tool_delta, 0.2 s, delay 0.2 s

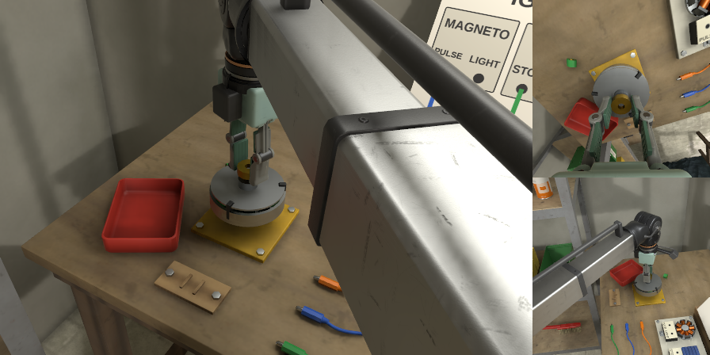R -5 373 492, 0 100 0, 65 0 -76, 31. Base. Camera 481, 3 62 78, 100 -5 0

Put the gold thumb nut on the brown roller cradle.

R500500498500500400493 B500500500
